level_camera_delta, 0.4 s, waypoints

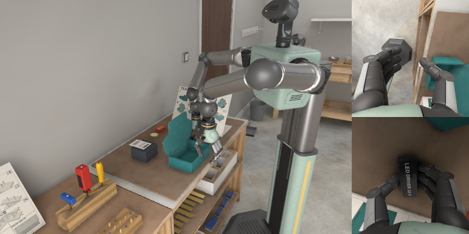R 107 807 1465, 0 100 -1, -100 0 -7, 34, tips 0 -31 145, 23 23 147, 0 21 147, -23 21 147. L 123 620 962, 1 100 -1, -84 1 55, 40, tips 0 30 145, 23 -28 147, 0 -28 147, -23 -28 147. Base. Camera 1654, -1 40 92, 100 3 0

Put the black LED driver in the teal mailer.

R503503502500500499481t500528491i500488495m500489496r500491496 L500500500t500499500i500499500m500499500r500499500 B500500500
